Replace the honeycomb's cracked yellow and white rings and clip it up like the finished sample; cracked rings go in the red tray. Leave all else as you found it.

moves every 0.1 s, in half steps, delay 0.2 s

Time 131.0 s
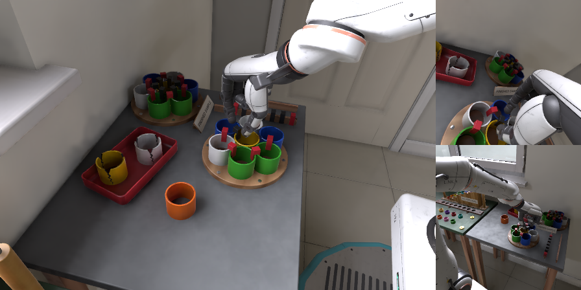C542 R519596379496600505445493583017t522538676i522595678m509560601r486558589l469556581e635495321

R502498562501538498500m500501502r500498503
R502500568501540498500l501499501
R503500571501540498500m499501502l501499501
R502508568502538501500
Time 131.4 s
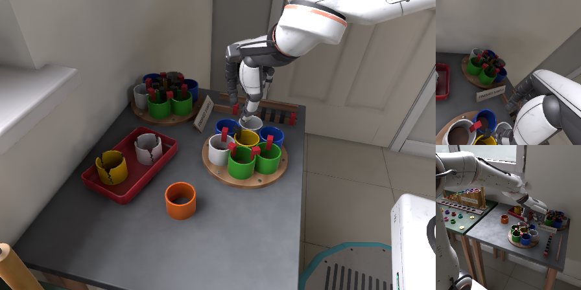C542 R520594392498600505474495596022t522535676i522598678m509561604r486557594l469556584e626495325

R503518566502538501500
R503530560503538499500m500501501
R503540554503540499500
R502542543503540499500
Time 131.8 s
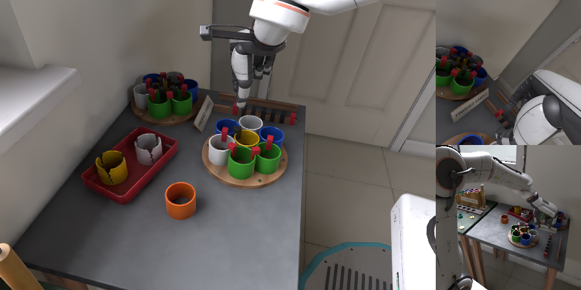C542 R520596404499600505499495600023t522535676i522598678m508561605r486557594l470555584e613498331

R502538532503538499500
R502524518503524499500
hold
R502498501
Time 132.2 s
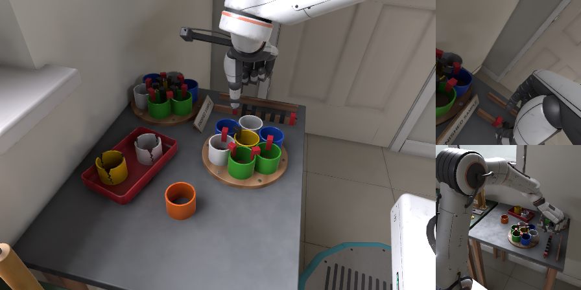C542 R520605413501600506527494596023t522535676i522598678m509562605r486557594l470555584e601502337

R502498501500500500500
R502500501
R504512501t500506500i500494500
R504526501t500511500i500489500
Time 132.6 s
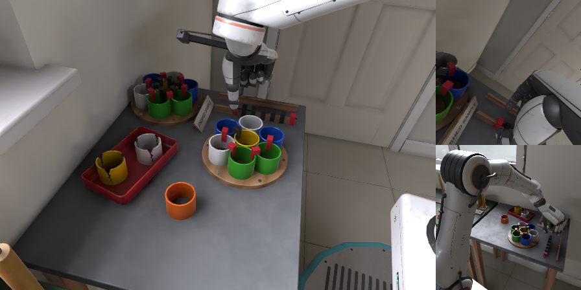C542 R521606413502600506528494596023t522535676i522598678m509562605r486557594l470555584e601503337

R504532501i500489500
R503528499t499500500i500498500
R503522499t500507498i501492498m500500497r500500498l500500498
R503514499t500501500i500497500m500500499r500501500l501500500
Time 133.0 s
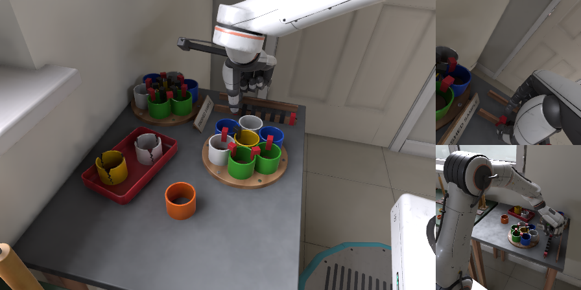C542 R521611414502600506528494596008t522545676i522588678m509562606r486557594l470555584e599504338

Rm500500501r500500501l500500501
Rt499500501m500500502r500500501
Rt500503500i500496499m500500501r500500499l500501500
Rt500499500i500499500r500500499l501500500
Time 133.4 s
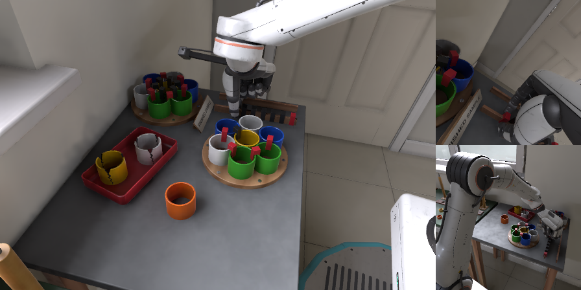C542 R521614414502600506528494596006t521546676i522585678m509562606r486557594l470555585e598504338

Rt500504500i500496500
Rt500502500i500499500
Rt501512497i502490497m500500497r500500497l500500497
Rt502519494i503482493m500499495r500500496l501500496
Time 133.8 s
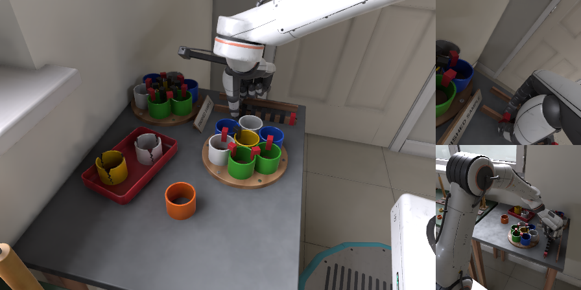C542 R521614414502600506528494596002t521548676i522583678m509562606r486557593l470555585e599504338

Rt502522493i503479492r500500496
Ri503479492m500500495r500500496l501501496
Rt502521493m500500495r500500496
R502490501r500501496l501501497
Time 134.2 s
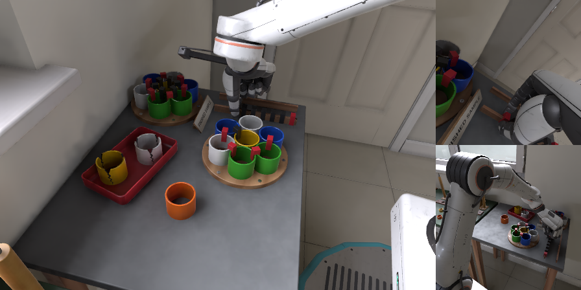C542 R521614414502600506528494596000t521551676i523581677m509561601r486557589l470556580e599504338

R502476501m500500496r500501496l500501497
R502454501500508500500m500500496r500501496l500501497
R503438499500518500500
R501446492500526500500m500500496r499501497l500501497
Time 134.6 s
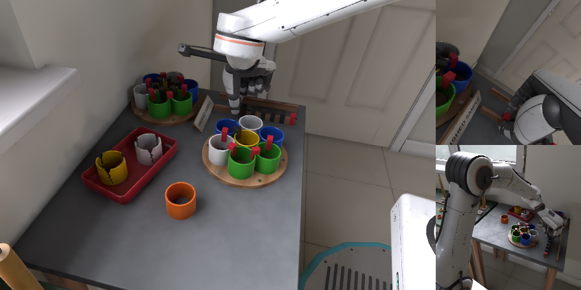C542 R521609414502600506530494595000t521550676i523581677m509562595r486558584l470557576e600503337

R500464483500532500500
R499474472500536500500t503522492m500501496r499502498l500501498
R500474464498536499500
R500474458499536497500
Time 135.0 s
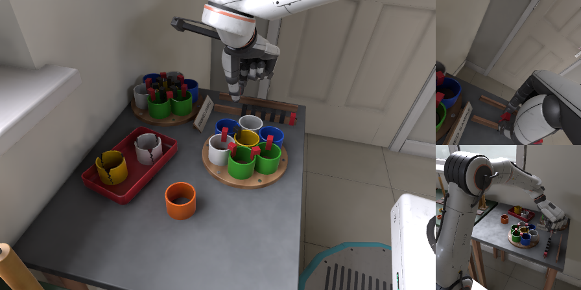C542 R521600410502600506551494586000t521551676i523581677m509562591r486558581l469559573e597504337

R500478456499538497500m500501499r500502499l500501499
R499482453498538499500
R500486451498538499500
R500492451498536499500
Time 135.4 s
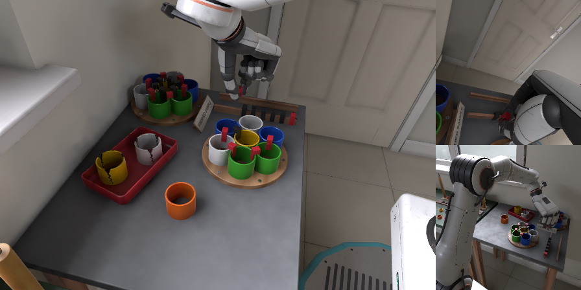C542 R521595401504600505573494568000t521551676i523581677m509564589r486561580l469560572e592507337

R500498451498536499500
R502500452499536497500
R502504452499538497500
R501510460498538499500
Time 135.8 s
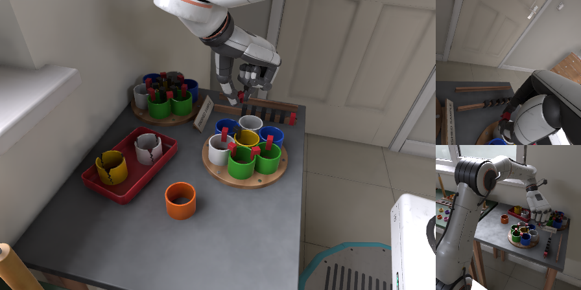C542 R520593392504600504587494549000t521551676i523581677m509564589r486561580l469560572e587510337

R502518471498536499500
R501516484498524499500
hold
hold
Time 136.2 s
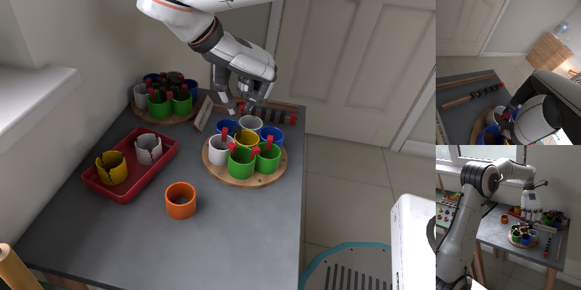C542 R520596384506600503597494525000t521551676i523581677m509564589r486561580l469560572e582514339

hold
hold
R503502499
R503508499
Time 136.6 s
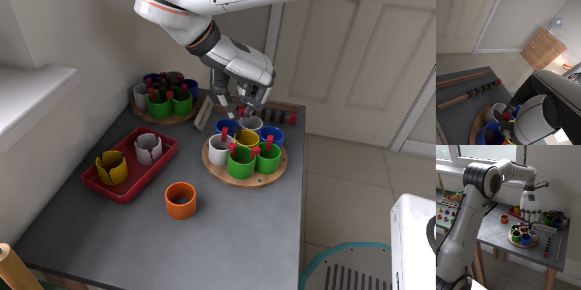C542 R520596384506600502597494523000t521551676i523581677m509564589r486561580l469560572e582514339

R503510499
R503510499
R503510499
R503510499
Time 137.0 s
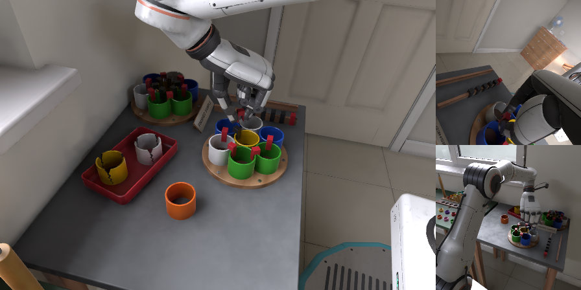C542 R521599384506600502597494523000t521551676i523581677m509564589r486561580l469560572e581514339

R502510501
R502508501
R502508501
R502510501
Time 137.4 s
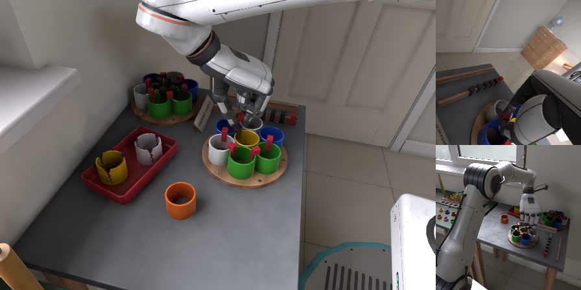C542 R521601384506600502597494523000t521551676i523581677m509564589r486561580l469560572e581514339

R502514501
R502514501
R503514499
R504516499
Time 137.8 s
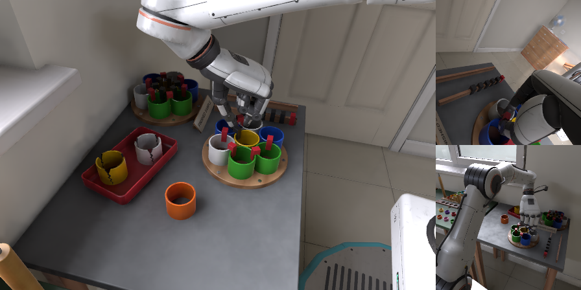C542 R520603384506600502597494523000t521551676i523581677m509564589r486561580l469560572e581515339

R504516499
R502516501
R502516501
R503514499
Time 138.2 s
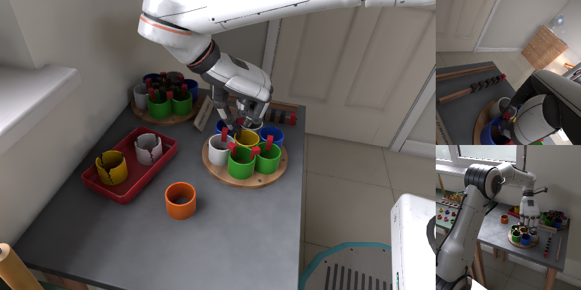C542 R520605384506600502597494523000t521551676i523581677m509564589r486561580l469560572e580515339

R502498501
R502498501
hold
hold
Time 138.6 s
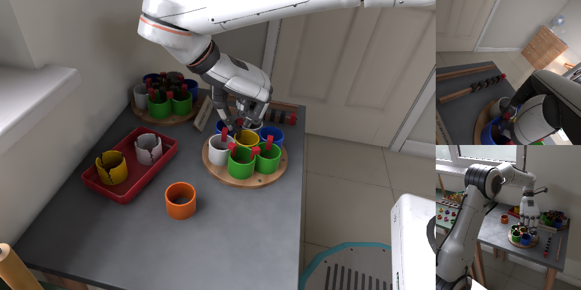C542 R520605384506600502597494524000t521551676i523581677m509564589r486561580l469560572e580515339

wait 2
Rt502512496i502488496
R503500499t500501500i500499500
Rt500499500i500501500
Rt500499500i500502500
Rt500498500i500502500
hold
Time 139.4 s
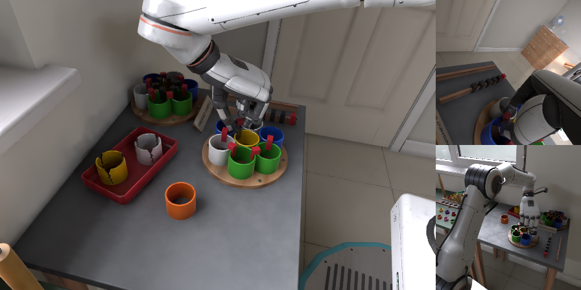C542 R520605384506600502597494524003t521549676i523583678m509564589r486561580l469560572e580515339

hold
hold
R502494501t500496500i499505500m500498507r500499502l501497504
R502486501t500495500m500499506r500497509l500498504
R503470499500496500500i499505500m500499511r500498506l501497508
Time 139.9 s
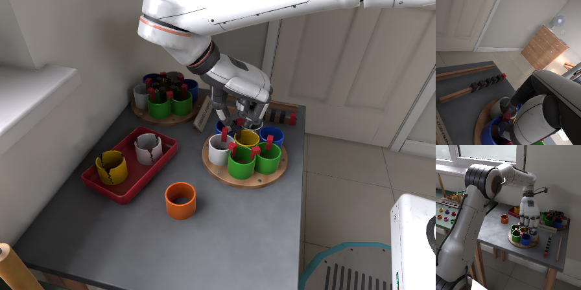C542 R521605384506600502597494524006t521547676i522585678m509563590r486561580l469559573e580515339

R503446499500488500500t500492500i499508500m499500506r500499504l501499504
R502442505500478500500t500492501i499508500m499501506r500498505l502497505
R506464519500470500500m499500503l501498504
R509490530500466500500i500503500m500500503r500498504
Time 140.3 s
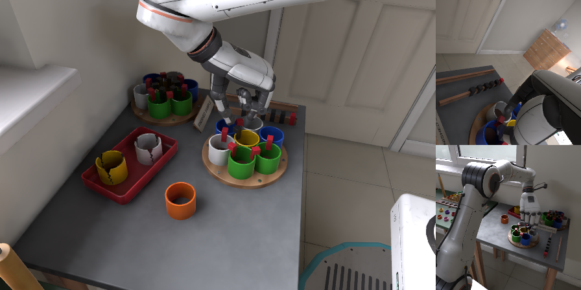C542 R521595384505600502594494532018t521539676i521594678m509562600r486558588l470556580e584512337

R512496540500464500500m500500503r500500503l500500502
R512498544500464500500m500500503l500501502
R513498547500464500500r500501502
R513500549502464501500
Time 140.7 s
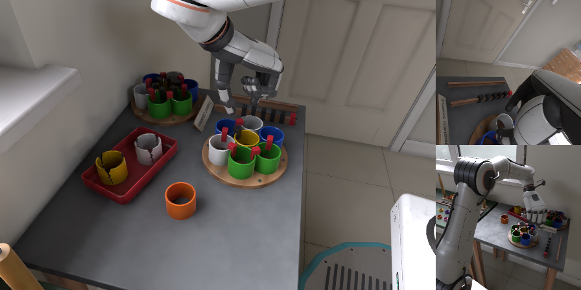C542 R523594393505600503581494559023t521535677i522598678m509562605r486556593l470555584e590508336

R513504547502464501500
R512512544502464501500
R511520542501464503500
R510528537501464503500
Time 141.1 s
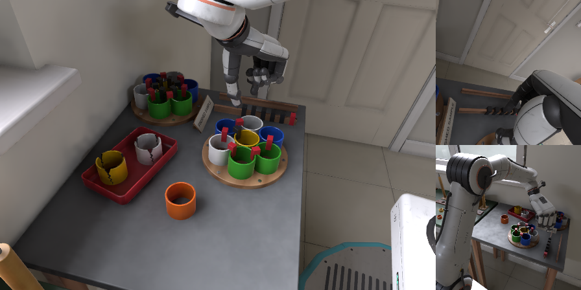C542 R525596402505600504564494576023t521535677i522598678m509562605r486557594l470555585e597504336

R512532534502462501500
R510532527502464501500
R507528522501464503500
R506520515501470503500
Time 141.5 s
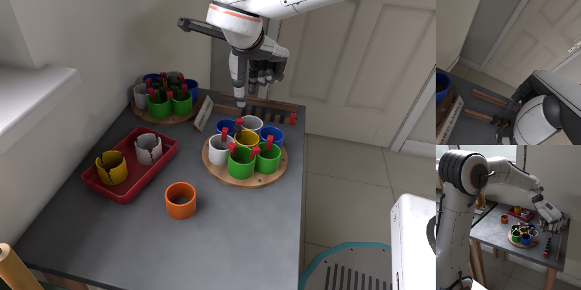C542 R526603410503600505538494592023t521535677i522598678m509562605r486557594l470555585e603502336

R504510506
hold
hold
hold
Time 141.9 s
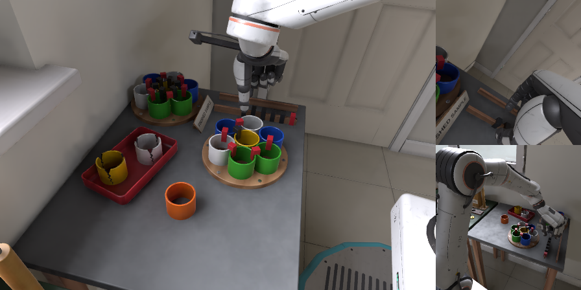C542 R527605412502600505529494596023t521535677i522598678m509562605r486557594l470555585e606501335

R502516501500500500500t501507500i500495500
R502532501t500512500i500490500
R502536501i500488500
R502528501t500505500i500495500
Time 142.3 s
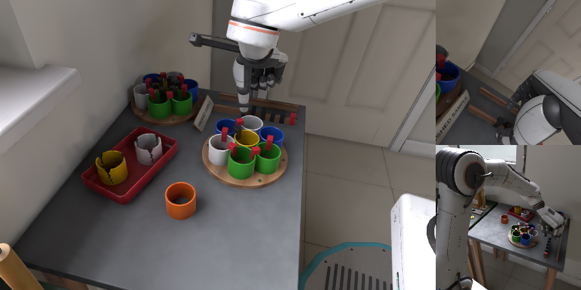C542 R527610412502600505529494596012t521543677i522592678m509562605r486557594l470555585e605501336

R502518501i500499500
R500510500t501507498i501494498m500500499r500500499l501500499
Rt500501500i500498500m500499500r499500500l501500500
Rt501506498i501495498m500499499r500500499l500500499
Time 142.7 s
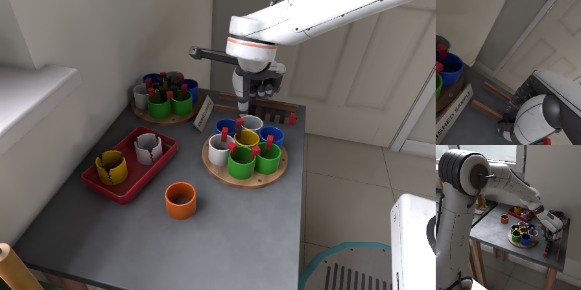C542 R527614412502600505529494596006t521547677i522587678m509562605r486557594l470555585e603502336

Rt501511497i502490497m500500496r500501496l500501497
Rt502521493i503480493m500500495r500500496l501500496
Rt502521493i503480493m500500495r500500496l501501496
Rm500500496r500500496l501501496
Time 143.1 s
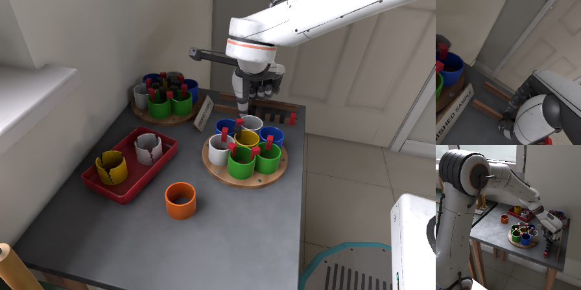C542 R527614412502600505529494596000t522551676i523583677m509562602r486557590l470556582e603502336

Rm500500496r500501496
R502488501m500500496r500501496l501501497
R502472501m500500496r500501496l500501497
R503450499m500500496r500501496l500501497
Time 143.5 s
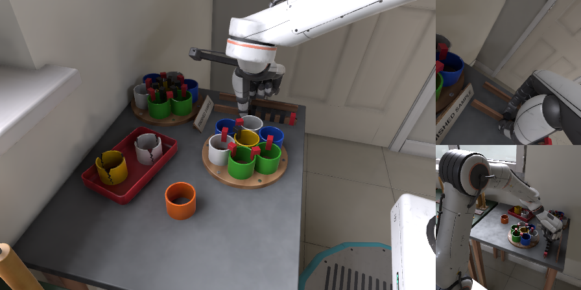C542 R527612412502600505529494596000t522551676i523582677m509562596r486558585l470557577e603502336

R501434496m500500496r499501496l500501497
R499438478m500500496l500501497
R497448454t502521493m500501496r499502498
R495456428
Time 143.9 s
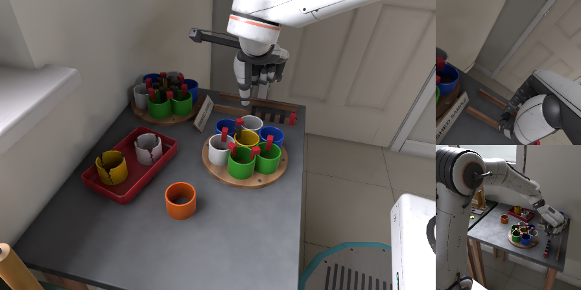C542 R527601410502600506529494596000t522551676i523582677m509562592r486559581l469558574e608500334

R493462409
R491478396m500501499r500502499
R493492392
R493500390
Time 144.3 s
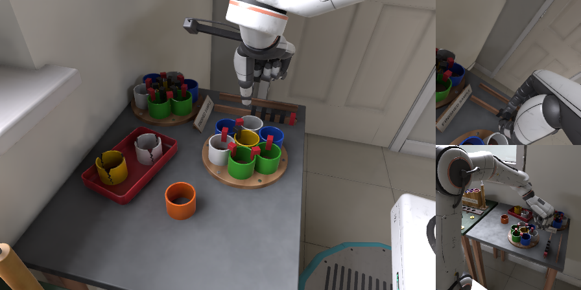C542 R525593389501600506529493596000t522552676i523582677m509564589r486561580l469559572e613498328

R492502394
R494514411
R495520435
R497516465
